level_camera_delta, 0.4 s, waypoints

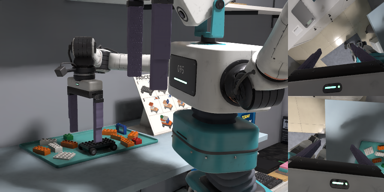R -170 329 1131, 1 100 -1, -64 1 77, 128. L 4 79 606, 0 100 0, -27 0 96, 128. Base. Camera 507, 0 18 98, 100 -2 0

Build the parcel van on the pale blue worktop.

R498515513501498501500 L500500500500500500500
